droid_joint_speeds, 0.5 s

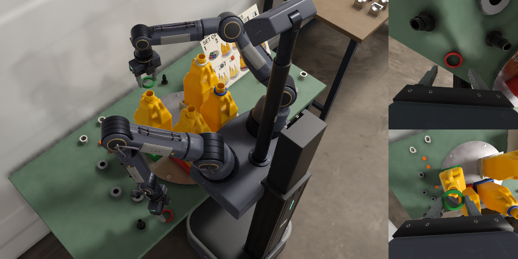R joints -40 54 18 53 -27 91 66, 443 159 439, 0 0 -100, -17 -99 0, 54. L joints 43 47 -22 131 -20 1 -1, 139 369 48, -20 -14 -97, 57 -82 0, 76. Torso joints 573. Base. Camera -463 774 1620, 42 -40 -81, -69 -72 0

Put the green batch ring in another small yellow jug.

[0.05, 0.03, -0.04, 0.25, -0.01, -0.28, 0.05, 0.60, 0.07, 0.30, 0.03, -0.17, 0.03, -0.13, 0.02, 0.31, 0.000, 0.000, 0.000, 0.000]
